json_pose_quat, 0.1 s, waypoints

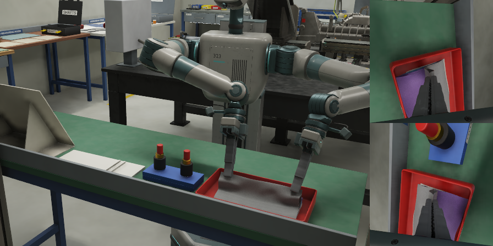R 705 141 68, 51 5 -86, -86 11 -50, 3. L 732 347 69, 48 -19 -86, 86 -11 50, 2. Base. Camera 1835 376 645, -89 -30 -34, -32 95 1
{"right": {"position": [0.705, 0.141, 0.068], "rotation": [0.214, -0.647, 0.715, -0.157], "gripper": 0.003}, "left": {"position": [0.732, 0.347, 0.069], "rotation": [0.234, 0.736, 0.623, 0.125], "gripper": 0.002}, "base": [0.000, 0.000, 0.000]}

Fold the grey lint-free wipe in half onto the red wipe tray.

{"right": {"position": [0.686, 0.143, 0.050], "rotation": [0.227, -0.644, 0.711, -0.170]}, "left": {"position": [0.713, 0.349, 0.052], "rotation": [0.248, 0.732, 0.619, 0.136], "gripper": 0.003}, "base": [0.000, 0.001, 0.000]}
